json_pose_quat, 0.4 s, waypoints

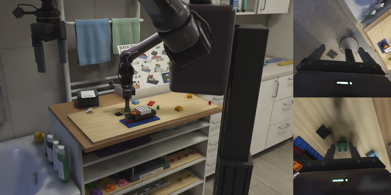R 424 -424 32, 0 0 -100, 29 -96 0, 46. L 470 208 424, 0 0 -100, 0 -100 0, 110. Base. Camera 29 937 618, 19 -92 -35, -98 -21 1
{"right": {"position": [0.424, -0.424, 0.032], "rotation": [0.000, -0.989, -0.148, 0.000], "gripper": 0.046}, "left": {"position": [0.470, 0.208, 0.424], "rotation": [0.001, -1.000, 0.000, 0.001], "gripper": 0.110}, "base": [0.000, 0.000, 0.000]}

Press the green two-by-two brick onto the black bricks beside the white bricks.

{"right": {"rotation": [-0.001, -0.988, -0.153, -0.001], "gripper": 0.006}, "left": {"rotation": [0.000, -1.000, 0.000, 0.000]}}
